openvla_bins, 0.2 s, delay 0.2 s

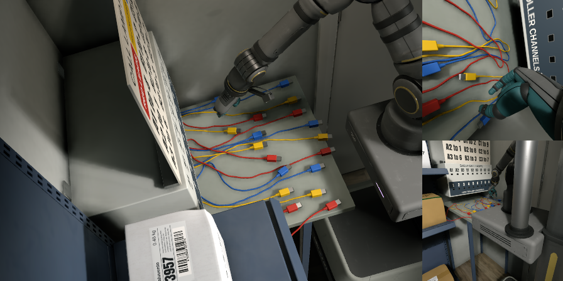R 51 -89 1209, 19 8 98, -80 60 10, 14, tips 13 20 105, 12 58 105, 6 36 62. Base. Camera 1883, -17 -52 -84

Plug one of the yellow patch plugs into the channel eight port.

121 124 138 148 145 167 45 128 128 128 128 128 128 128 128 128 128 128 128
